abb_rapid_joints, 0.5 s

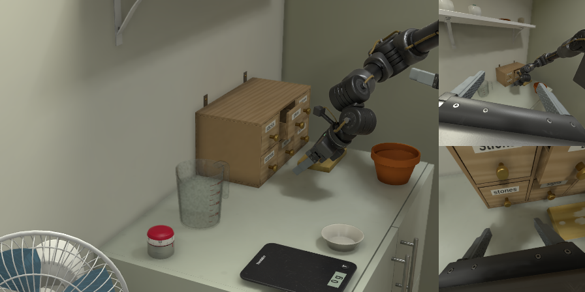R joints 9 60 -34 112 -60 -80 -33, 408 -536 76, 39 -58 -71, -74 -66 12, 90. L joints 52 38 -36 124 -45 14 -114, 449 36 476, 0 -100 -7, -98 1 -22, 110. Torso joints 910. Camera 1293 1054 845, -34 -86 -37, -93 37 1
T_ROB_R: MoveAbsJ [8.9,60.0,-34.4,111.6,-60.1,-79.9,-32.5], vmax, fine, tool0;
T_ROB_R: g_MoveTo 90.2;
T_ROB_L: MoveAbsJ [51.6,38.0,-35.9,123.8,-45.3,13.9,-114.3], vmax, fine, tool0;
T_ROB_L: g_MoveTo 110.0;
Set_torso [910.3];

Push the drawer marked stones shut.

Stop;
